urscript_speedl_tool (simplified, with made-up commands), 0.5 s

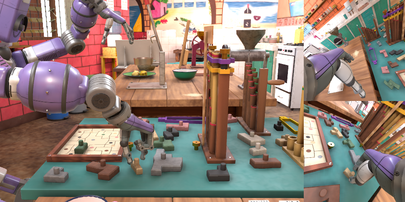R -46 328 752, 0 100 0, 79 0 62, 14, tips 15 26 125, 15 67 126, 7 44 74, -10 40 66. L -144 34 1270, 0 100 0, -97 0 -23, 96, tips 15 12 123, 21 -106 124, 4 -106 125, -13 -107 122. Base. Camera 1128, 0 22 97, 100 1 0

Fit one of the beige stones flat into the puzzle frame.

right: speedl(in_tool([0.000, -0.001, 0.006, 0.00, 0.00, 0.00]), a=5)
right: rq_move(240)
right: set_thumb([0.000, 0.014, 0.000])
right: set_index([0.000, -0.014, 0.000])
right: set_middle([0.000, 0.000, 0.000])
right: set_ring([0.000, 0.000, 0.000])
left: speedl(in_tool([0.000, 0.000, 0.000, 0.00, 0.00, 0.00]), a=5)
left: rq_move(0)
left: set_thumb([0.000, 0.000, 0.000])
left: set_index([0.000, 0.000, 0.000])
left: set_middle([0.000, 0.000, 0.000])
left: set_ring([0.000, 0.000, 0.000])
set_base([0.000, 0.000, 0.000])
